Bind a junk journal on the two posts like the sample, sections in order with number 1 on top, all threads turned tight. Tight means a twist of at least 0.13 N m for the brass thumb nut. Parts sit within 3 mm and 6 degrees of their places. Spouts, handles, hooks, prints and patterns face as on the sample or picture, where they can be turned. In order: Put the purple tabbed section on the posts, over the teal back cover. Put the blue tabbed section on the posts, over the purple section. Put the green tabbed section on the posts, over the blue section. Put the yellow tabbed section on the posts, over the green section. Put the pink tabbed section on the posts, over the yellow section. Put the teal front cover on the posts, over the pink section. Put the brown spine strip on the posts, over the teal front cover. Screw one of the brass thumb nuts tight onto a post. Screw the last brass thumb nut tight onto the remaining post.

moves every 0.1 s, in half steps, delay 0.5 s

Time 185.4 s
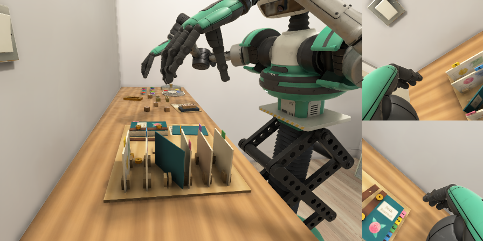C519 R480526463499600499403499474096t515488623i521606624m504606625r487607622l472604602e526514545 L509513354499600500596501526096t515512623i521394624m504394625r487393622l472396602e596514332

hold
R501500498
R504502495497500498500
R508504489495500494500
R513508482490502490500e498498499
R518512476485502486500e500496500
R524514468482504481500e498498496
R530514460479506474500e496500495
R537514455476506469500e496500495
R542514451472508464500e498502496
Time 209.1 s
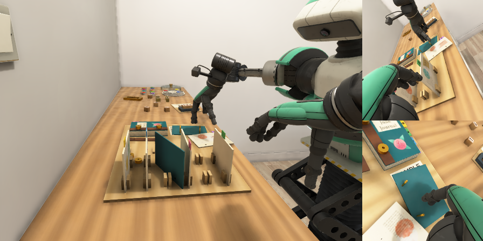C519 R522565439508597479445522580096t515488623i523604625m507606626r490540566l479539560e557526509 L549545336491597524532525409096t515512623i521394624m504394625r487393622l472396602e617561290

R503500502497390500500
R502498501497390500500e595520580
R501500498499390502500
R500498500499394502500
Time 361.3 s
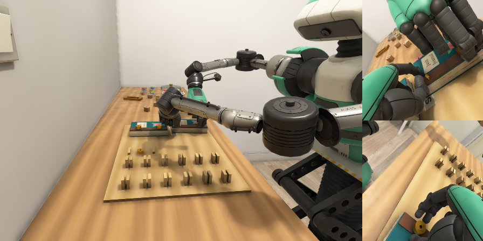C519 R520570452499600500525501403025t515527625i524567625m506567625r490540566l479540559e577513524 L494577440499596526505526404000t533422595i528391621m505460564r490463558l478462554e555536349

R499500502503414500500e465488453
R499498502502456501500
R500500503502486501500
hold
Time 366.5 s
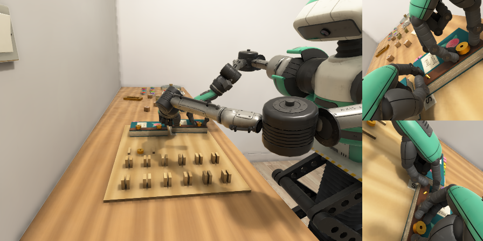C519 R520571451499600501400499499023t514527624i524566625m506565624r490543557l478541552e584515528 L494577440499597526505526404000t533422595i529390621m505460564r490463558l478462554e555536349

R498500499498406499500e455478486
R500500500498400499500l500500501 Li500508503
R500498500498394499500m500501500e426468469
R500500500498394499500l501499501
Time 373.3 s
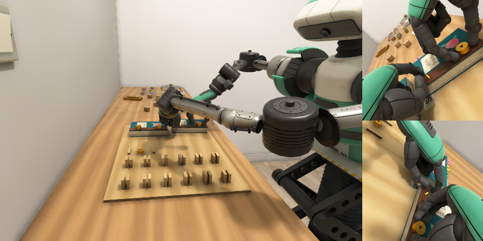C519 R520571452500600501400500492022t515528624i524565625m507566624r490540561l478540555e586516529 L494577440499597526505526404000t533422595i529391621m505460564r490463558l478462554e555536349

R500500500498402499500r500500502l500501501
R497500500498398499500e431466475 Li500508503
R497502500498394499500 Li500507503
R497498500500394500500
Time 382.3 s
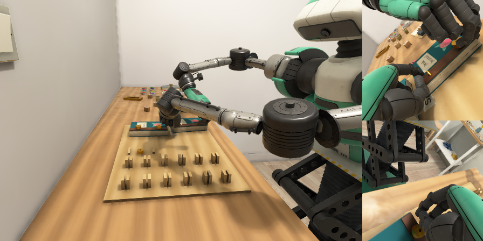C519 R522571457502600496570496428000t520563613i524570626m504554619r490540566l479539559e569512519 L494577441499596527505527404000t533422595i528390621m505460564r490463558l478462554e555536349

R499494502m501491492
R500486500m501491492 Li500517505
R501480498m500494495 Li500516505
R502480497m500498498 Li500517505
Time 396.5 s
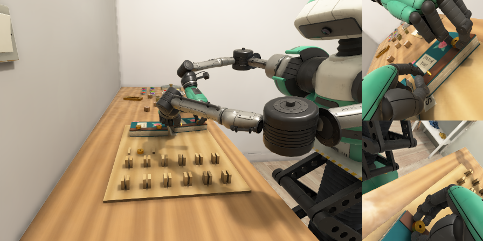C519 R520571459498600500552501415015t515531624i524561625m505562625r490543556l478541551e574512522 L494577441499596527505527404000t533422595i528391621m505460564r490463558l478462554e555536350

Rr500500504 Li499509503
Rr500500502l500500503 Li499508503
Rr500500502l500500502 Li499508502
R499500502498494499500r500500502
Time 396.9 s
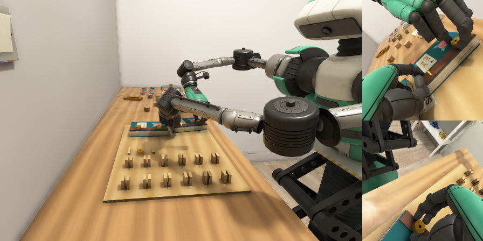C519 R520570459498600500552501415022t515528624i524565625m506566625r490543557l478541552e574512522 L494577440499596527505527404000t533422595i529390622m505460564r490463558l478462554e555536350

R497500500497482498500r500500502
R498500499498472496500r500500502l501500501 Li499510503
R498502499498470496500
R497502500497470498500r500499501
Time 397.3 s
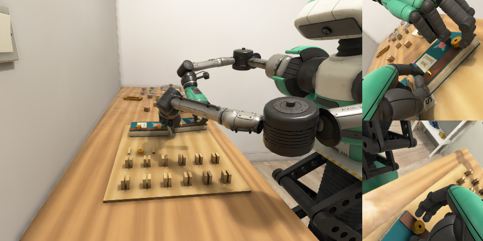C519 R520571459498600500552501415029t515525624i524569625m506569625r490541562l478539557e574512522 L494577440499596527505527404000t533422595i529390622m505460564r490463558l478462554e555536350

R497500500497470498500r500499501
R498500499496470495500e476490479
R498502499496470495500
R497500500498476499500
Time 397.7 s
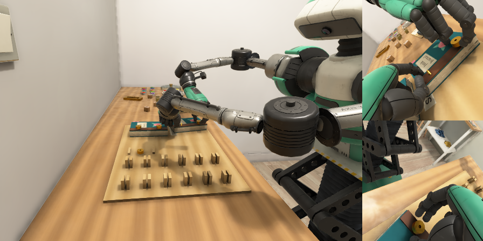C519 R520570459500600499562499422029t515525624i524569625m506569625r490541565l478539559e571512520 L494577440499596527505527404000t533422595i529390621m505460564r490463558l478462554e555536350

hold
R499500502500498500500
hold
hold
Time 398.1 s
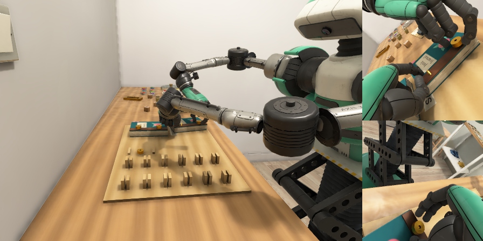C519 R520571459503600496578495438029t515525624i524569625m506569625r490540566l479539559e566511516 L494577440499596527505527404000t533422595i529390621m505460564r490463558l478462554e555536350

hold
R500504500t500502500i499498500m500498500
Rt500504500i499496500m500495500
R499504502
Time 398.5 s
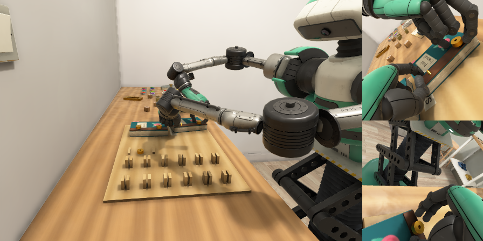C519 R520570459504600496584494447029t515525624i524569625m506569625r490540566l479539559e564511514 L494577440499596527505527404000t533422595i529390621m505460564r490463558l478462554e555536349

Rt500503500i500496500m500495500
Rt500503500i500496500m500495500 Li499510504
Rt500503500i500496500m500495500
Rt500503500i500496500m500499500
Rt500499500i500496500 Li499510503
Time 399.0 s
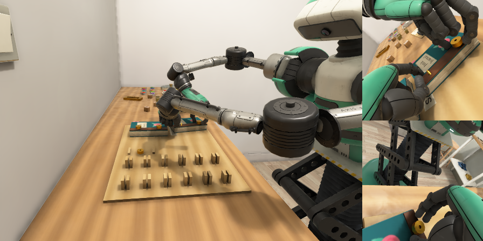C519 R520571459504600496584494447025t515526624i523567625m506567625r490540566l479539559e564511514 L494577440499596527505527404000t533422595i529390621m505460564r490463558l478462554e555536349

Rt500507498i500497499m500495498 Li499509503
Rt502522492i498491496m499488494r500500497l500500498
Rt504535484i497484493m499482491
Rt503528489i498488496m499486494r500500497l501500497
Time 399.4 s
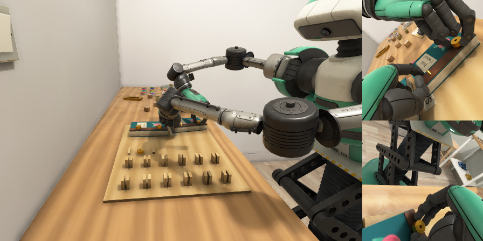C519 R520571459504600496584494447017t515530624i523562625m507561626r490540566l479539559e564511514 L494577440499596527505527404000t533422595i529390622m505460564r490463558l478462554e555536349

R498500499500502500500t502531487i498487495m498484493r500500497
R497500500498516499500t502534484i498485494m498482491r500500497l501501498
R497500500498530499500t502530486i498487494m499484492r500500497l500500498 Li499509502
R500500500500536500500t501529488i497487495m499485493r500500497l500500498
R500500500500536500500t501527488i497488495l500500498 Li499510502
R498500499498536499500t503529487i497487495m500484492r500501497l500501498
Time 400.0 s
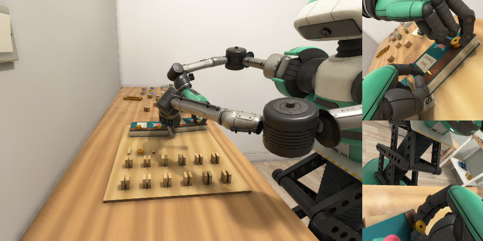C519 R520571459504600496584494446013t517532624i523559625m507560625r490540563l479539557e564511514 L494577440499596527505527404000t533422595i529390622m505460564r490463558l478462554e555536349

R498500499498534499500t505532485i497485494m500482491l500501498 Li499510503
R498500499500522500500t506536482i496483493m499480489 Li500509503
Rt507536482m497479489r499501499l500501499
Li500509504
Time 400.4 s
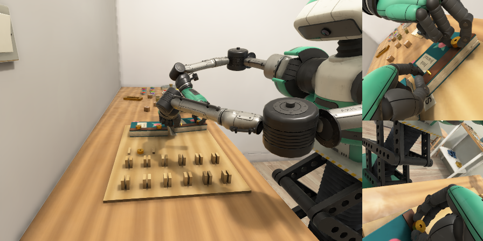C519 R520571459503600495573494432011t515533623i524559624m506560625r490540560l479540554e567512518 L494577440499596527505527404000t533422595i529390621m505460564r490463558l478462554e555536349

Rr500502499 Li500510504
R497500500500502500500
R497500500500516500500
R498500499500530500500e523500515
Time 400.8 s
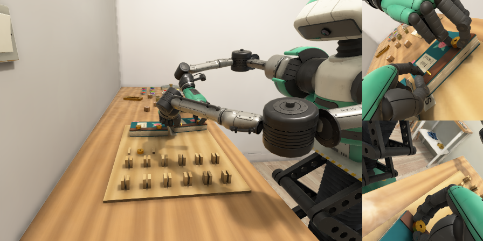C519 R520571459503600494556494417011t513533623i524559625m507561625r490541557l479541552e573514522 L494578441499596527505527404000t533422595i529390621m505460564r490463558l478462554e555536349

R500500500500536500500
R499500502500534500500
R497500500500522500500t511536481i498483492
hold
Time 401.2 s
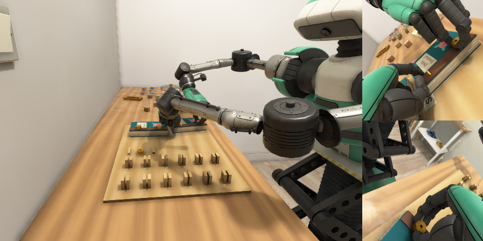C519 R520571459503600494555494417011t513533623i523559625m506561625r490543556l478542551e573514522 L494577440499596527505527404000t533422595i529390621m505460564r490463558l478462554e555536349

R497500500
hold
Rt517535482m498478488
Rt519535482
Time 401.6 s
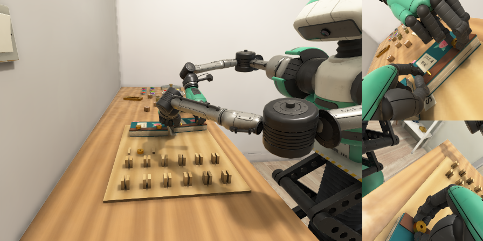C519 R520571459501600493534494406011t510534623i523559625m507561625r490543556l478542551e579515525 L494577440499596527505527404000t533422595i529390621m505460564r490463558l478462554e555536349

hold
Rt512533482m500481489
Rt504528485m501482490
Rt502528486m499483491 Li499511503
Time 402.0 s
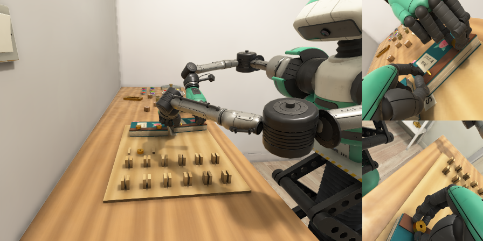C519 R520571459501600493531493405010t511534623i525557624m507561625r490543556l478542551e580515526 L494577440499596527505527404000t533422595i529390621m505460564r490463558l478462554e555536349

Rt499528486m497489495
R499500502498502499500t498527486m499490495
Rt496526487
Rt495525487m500490495
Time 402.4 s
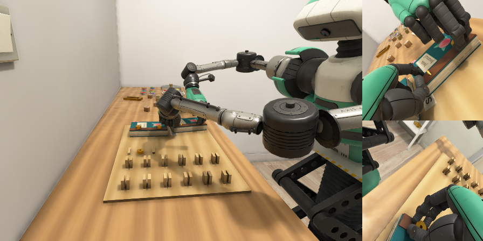C519 R520571459501600493531494405005t526537622i525557624m505559625r490543556l478542551e580515526 L494577440499596527505527404000t533422595i529390621m505460564r490463558l478462554e555536349

Rt495525488m499491496
hold
Rm500491497
Rt495517492i497489495m500494498
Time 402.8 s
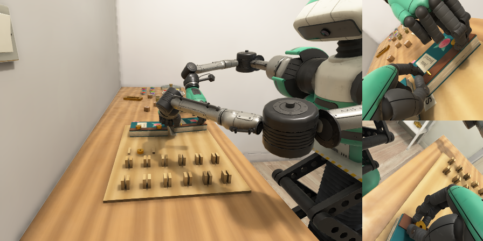C519 R520571459501600493531494405006t526537622i525557624m507560625r490543556l478542551e580515526 L494577440499596527505527404000t533422595i529390621m505460564r490463558l478462554e555536349

Rt495496502i501510503m500505501r500498507l501498506
Rt490475506i502516503m500513501 Li501510503
Rt490474506i501515503m499515501
Rt488472506i499508501m499507500
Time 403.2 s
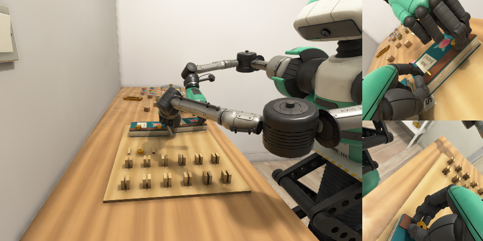C519 R521571459501600493530493405005t526538622i525556623m507561625r490543556l478542551e580515526 L494577440499596527505527404000t533422595i528391621m505460564r490463558l478462554e555536349

Rt487475504r500500502l500500502 Li503511504
Rt485476504m500498500
Rt483476503r500500502l500500502
Rt481476502r500500502 Li504512504
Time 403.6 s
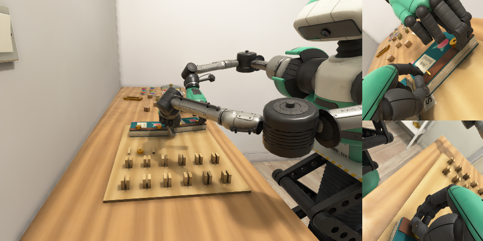C519 R521571459501600493530493405001t527547618i525562625m507563625r490541561l479540556e580515526 L494577440499596527505527404000t533422595i527390621m505460564r490463558l478462554e555536349

Rt480477502i500499500
Rt480478501r500499501 Li505511503
Rt479479501
Rt480480500 L500514500i505511503
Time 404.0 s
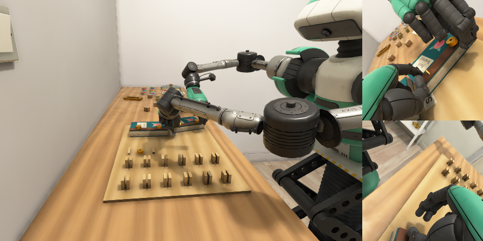C519 R521570458501600493530493405022t524533622i524570626m506570625r490541564l479539558e580515526 L494577440498596527506527404000t533422595i527389621m505460564r490463558l478462554e555536349

Rt479480499 Li504512503
Rt479479499 Li504512503
Rt478479498
Rt478478498
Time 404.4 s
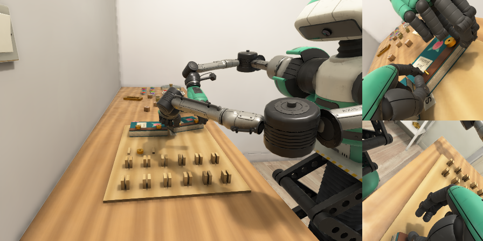C519 R522570458501600493530493405027t519528624i524570626m506570625r490541566l479539559e581515526 L494577440498596527506527404000t533422595i528390622m505460564r490463558l478462554e555536349

Rt477478498
Rt478478498
R488510506t478478498 Li505512503
R491502506t477478498
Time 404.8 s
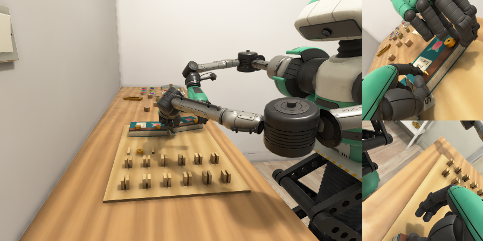C519 R522570458501600493530493405027t518528624i524569626m506570625r490540566l479539559e581515526 L494577440498596527506527404000t533422595i528390621m505460564r490463558l478462554e555536349

R495492504
R494484501t480482497 Li505513504
R494476501t484491496
R495478504t486496497 Li505514504
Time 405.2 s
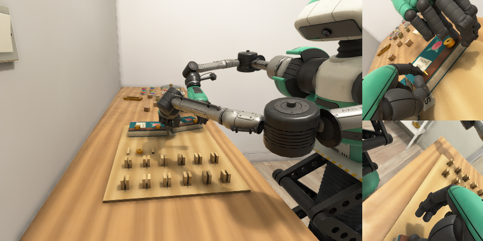C519 R522570458501600493530493405028t516526624i524569626m506570625r490540566l479539559e581515526 L494577440498596526507526404000t533422595i528390621m505460564r490463558l478462554e555536349

R492486507t489501497
R496496505t511513502
Rt517515502
Rt514513501 Li503513504
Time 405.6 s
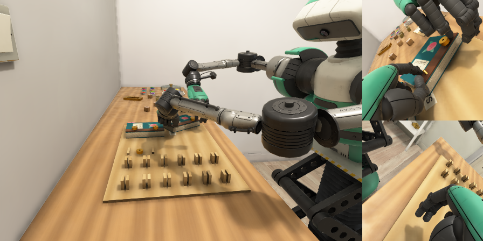C519 R522568459502600493529493405043t509511625i524569626m506570625r490540566l479539559e582515527 L493577440498596527507527404000t533422595i528389621m505460564r490463558l478462554e554536349

Rt507507500
hold
Li503514504
hold
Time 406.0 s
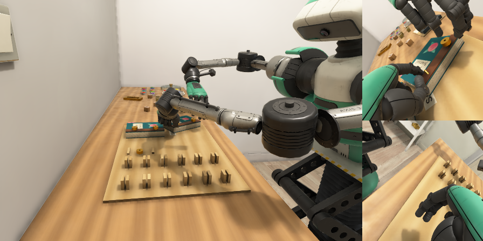C519 R521565460501600493530493405040t504514624i524569626m506570625r490540566l479539559e582515527 L493577440498596527507527404000t533422595i530390621m505460564r490463558l478462554e555536349

Li502514504
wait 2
R498500503500484500500
R494502508500468500500
R490502510500462500500e461484478
R490502510502462501500
R491500508502462501500
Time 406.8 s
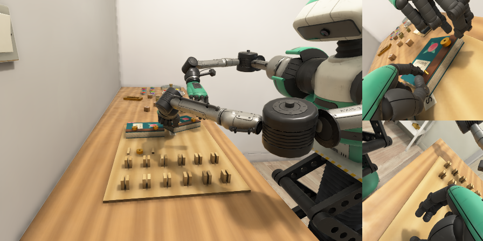C519 R521565460501600493530493405030t515524624i524569626m506570625r490540566l479539559e582515527 L493577440498596527507527404000t533422595i529390621m505460564r490463558l478462554e555536349

R491502508500462500500
R490502510500462500500
R490502510500462500500
R491502508503462500500
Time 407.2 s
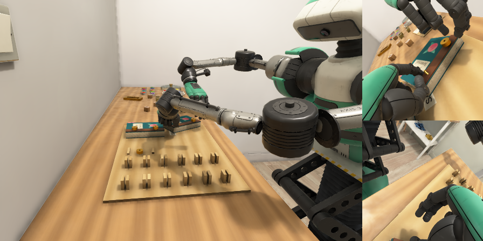C519 R520566461502600493544493411030t515524624i524569626m506570625r490540566l479539559e576513524 L493577440498596527507527404000t533422595i529390621m505460564r490463558l478462554e555536349

R491502508503462500500e469490471
R491502508500462500500e475488473
R491502508500464500500
R495502506500478500500 Li502513503
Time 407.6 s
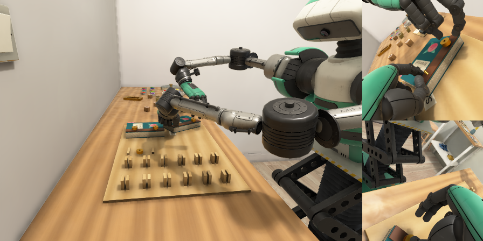C519 R518566463503600494571494430030t515524624i524569626m506570625r490540566l479539559e569511519 L493577440498596527507527404000t533422595i529390621m505460564r490463558l478462554e555536349

hold
hold
R500508500502500501500
R500516500
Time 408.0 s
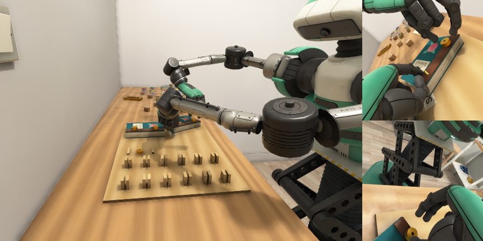C519 R516566465505600496588494453030t515524624i524569626m506570625r490540566l479539559e562510513 L493577440498596527507527404000t533422595i529390621m505460564r490463558l478462554e555536350

R500518500 Li503513504
R498516499
R498510499
hold
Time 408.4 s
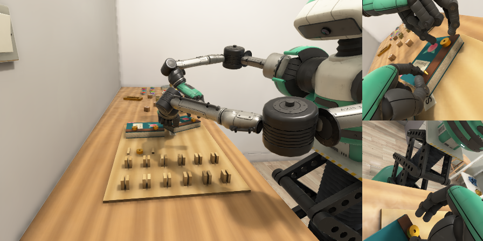C519 R515567466505600497592494462030t515524624i524569626m506570625r490540566l479539559e561510511 L493577441498596527507527404000t533422595i529391621m505460564r490463558l478462554e555536350

hold
Rt500503500i500495500m500497500
Rt500505500i500493499m500495500
R500502500i500493499m500495500 Li503513504
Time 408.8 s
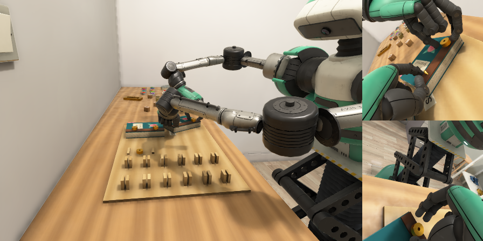C519 R515570466505600497592494462030t515524624i524569626m506570625r490540566l479539559e560511511 L493577440498596527507527404000t533422595i529390621m505460564r490463558l478462554e555536350

Rt500505500i500494500m500495500
Rt500505500i500496500m500495500
Rt500499500i500495500m500495500
Ri500494500m500495500
Ri500499500m500494500 Li503513503
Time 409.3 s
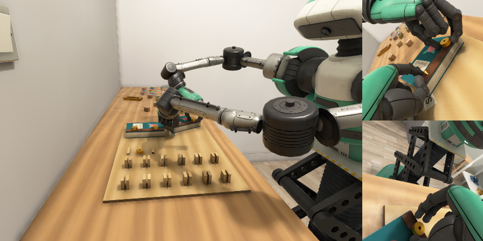C519 R515571466505600497592494462024t515527624i524565626m506567625r490540566l479539559e560511511 L493577440498596527507527404000t533422595i529390621m505460564r490463558l478462554e555536350

Rt501513497i499496498m500497498r500500499l500500499
Rt502523493i498492496m500494496r500500497l500500497
Rt503525492i498490496m500492495
Rt502519494i498491497m500492496r500500497l501501497 L507516498
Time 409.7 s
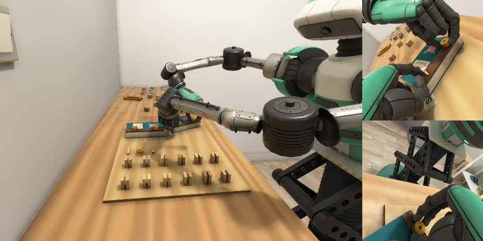C519 R515571466505600497592495462016t515529625i524559626m506561626r490540566l479539559e560511511 L493577440498596527506527404000t533422595i529390622m505460564r490463558l478462554e555536350

Rm499492496r500500497 L507518498
Rr500500497l501501498 L505522496i503512504
Rr500500497l500500498 L504524498
Rt502520493i498490496r500500497l500500498 L506522499
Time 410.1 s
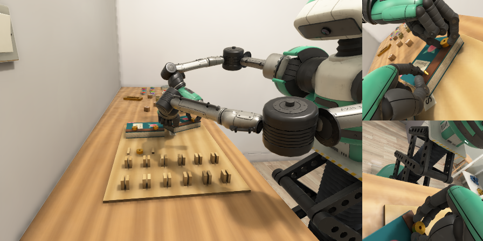C519 R515571466505600497592495462013t515531624i524558625m506559625r490540564l478539557e560511511 L493577440498596527507527404000t533422595i529391621m505460564r490463558l478462554e555536350

Rt502522492i498489496m500491496l500500498 Li502515504
Rt503525491i498488495m500490495r499501498l500501498
Rt503526491m500489495
Rl500501499 Li502515505
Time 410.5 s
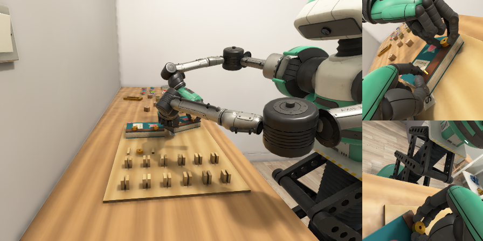C519 R515571466505600497592495462012t515531624i524558626m506559625r491540561l479540555e560511511 L493578440498596527507527404000t533422595i529389621m505460564r490463558l478462554e555536350

Rt503526490r500501499
Li501515505
L507514500i501516505
Ri497488495r500502499 L507508500
L506504499
R502498501 L504500498
Li502513503
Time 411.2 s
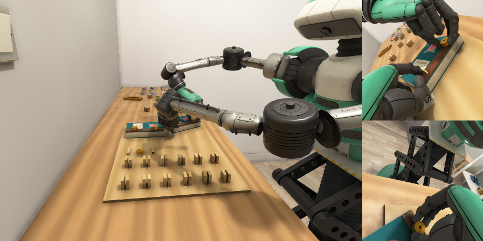C519 R515571466505600497592495462012t515531624i524557625m507559625r490541557l478542552e560511511 L493578440498596528506528404000t533422595i530389621m505460564r490463558l478462554e555537350

Rt502518494i498490496m499491496l500500499 Li501513503
Rt502517495i498491497 L502506497
Rm499491496 Li500511502
Li500510502
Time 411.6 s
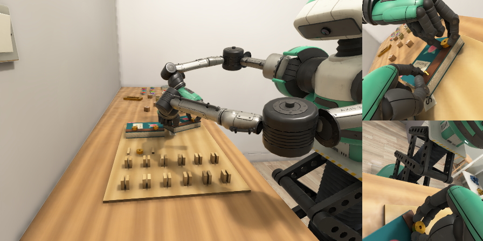C519 R515571466505600497592495462012t515532624i524558625m507559625r490543556l478542551e560511511 L493577441499596527506527404000t533422595i529391622m505460564r490463558l478462554e555536350

R501500496500504500500 L502506494i500509502
R504500491500508500500 L503502492i501507502
R507498485500514500500 L503502490i501506501
R509498479500518500500 L503504490
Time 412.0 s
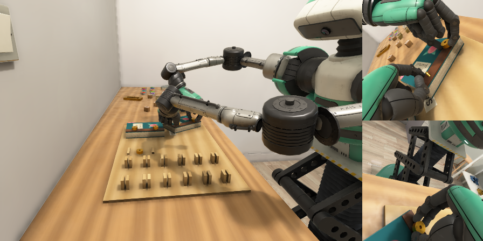C519 R515571466505600497592494462012t514532624i524558625m506560625r490543556l478542551e560511511 L493576441499597526506526404000t533422595i529395623m505460564r490463558l478462554e555535350

R510500477500522500500 L504504488i500505501
R511500473500526500500 L506504489i500504501
R512498471498528499500 L507504488i499503501
R511498468498528499500e513498512 L507504488i499502500
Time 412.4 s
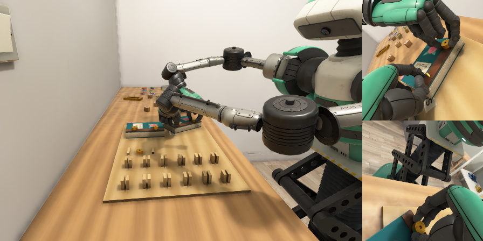C519 R516571465505600497591494459012t514531624i524558625m506560625r490543556l478542550e561511511 L494576440499597525505525403000t533422595i529395623m505460564r490463558l478462554e555535350

R511500468500528500500t504519493i498490496e513496512 L508504489i499501500
R510498470499528502500t504518494e515500514 L508504489i500501500
R508498473499526502500e518498513 L507502490i500500501
R507498475499524502500 L507502490i500501501
